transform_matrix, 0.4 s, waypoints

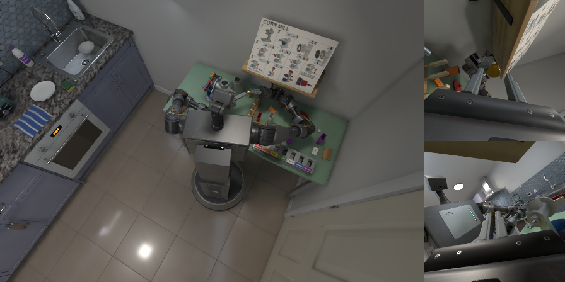R 436 -172 255, -25 89 38, 86 39 -34, 7. L 409 -122 246, 48 -84 26, -47 0 88, 48. Base. Camera -454 -101 1489, 37 10 -92, 16 -99 -5
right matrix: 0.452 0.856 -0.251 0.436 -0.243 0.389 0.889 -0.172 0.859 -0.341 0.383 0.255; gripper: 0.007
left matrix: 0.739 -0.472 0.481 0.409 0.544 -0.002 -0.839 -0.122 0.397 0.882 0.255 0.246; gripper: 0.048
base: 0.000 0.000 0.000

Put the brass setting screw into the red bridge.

right matrix: 0.455 0.855 -0.250 0.436 -0.247 0.391 0.887 -0.170 0.856 -0.341 0.389 0.256; gripper: 0.000
left matrix: 0.729 -0.470 0.498 0.421 0.560 -0.008 -0.828 -0.141 0.393 0.883 0.257 0.250
